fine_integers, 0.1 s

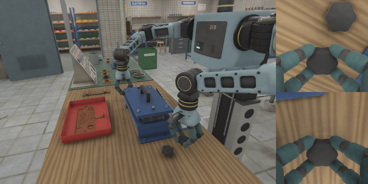R 473 -233 902, 0 0 -100, 100 -9 0, 18, tips 19 -17 129, 19 17 130, -19 18 130, -19 -18 130. L 343 247 902, 0 0 -100, 45 -89 0, 17, tips 19 17 129, 19 -17 129, -19 -18 130, -19 18 130. Base. Camera 600 641 1291, -22 -89 -41, -97 25 -3
47349,-23264,90211,-23191,-21158,-68,1798,1931,-1674,12920,1857,1743,12978,-1857,1765,13000,-1857,-1773,12982,34262,24718,90171,-30562,-7204,14,1725,1902,1670,12858,1857,-1675,12915,-1857,-1808,12961,-1857,1843,12950,0,0,0

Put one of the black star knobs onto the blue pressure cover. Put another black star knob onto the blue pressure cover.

47366,-23302,92545,-22369,-22012,-54,298,1832,416,11923,1857,-1551,11080,-1857,-1483,11151,-1857,1519,11085,34273,24735,92054,-29822,-9825,33,234,1822,-194,11984,1857,1393,11220,-1857,1372,11164,-1857,-1424,11154,1,-2,0
